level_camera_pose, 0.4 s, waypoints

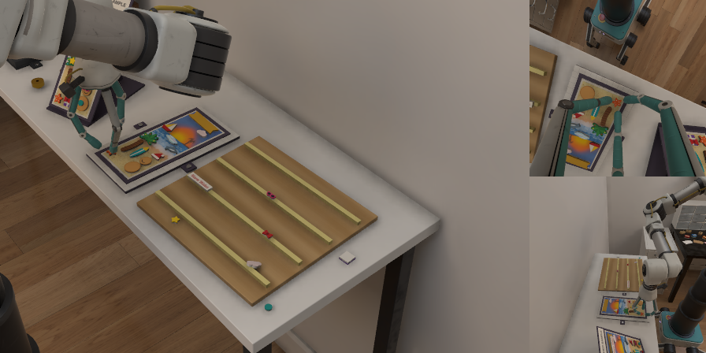R -302 887 1145, 0 100 0, -55 0 83, 26, tips 0 -19 199, 17 10 200, -17 10 200. Base. Camera 925, 0 65 76, 100 0 0
R424722536500600500445500583026t500500500i500500500m500500500 B500500500

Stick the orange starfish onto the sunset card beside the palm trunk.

R429722538511599507445500583026
